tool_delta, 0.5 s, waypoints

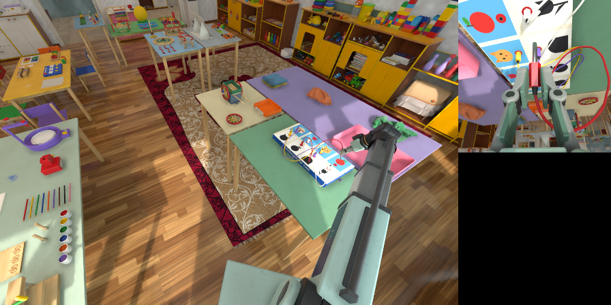R 600 716 634, -15 91 38, -95 -2 -32, 14. Base. Camera 944, 0 75 66, 100 0 0

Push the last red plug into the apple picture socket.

R519430590501458497486 B500500500
